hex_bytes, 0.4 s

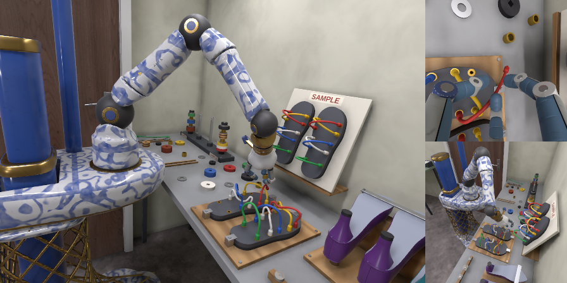R 204 343 754, 20 85 49, 98 -21 -4, 24, tips 0 -20 147, 17 10 147, -17 10 147. Base. Camera 451, 3 29 96, 100 -9 0

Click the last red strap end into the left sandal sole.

83F8DB9167EE8296F2D4F800800800800800800800800800800800800
